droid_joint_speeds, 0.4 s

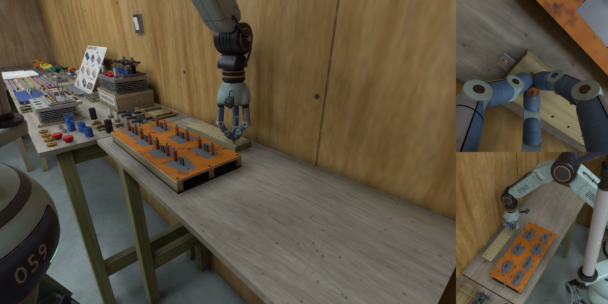R joints -46 46 86 -8 42 -89, 375 416 18, 0 0 -100, -77 64 0, 4, tips 0 -8 146, 8 5 146, -10 6 146. Torso joints 279. Base. Camera 343 -292 289, 2 91 -42, 100 -3 -2

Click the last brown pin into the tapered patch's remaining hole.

[0.01, -0.43, 0.43, 0.00, 0.00, -0.01, 0.94, 0.000, 0.000, 0.000, 0.000, 0.000, 0.000, 0.000, 0.000, 0.000, 0.000, 0.000, 0.000, 0.000]
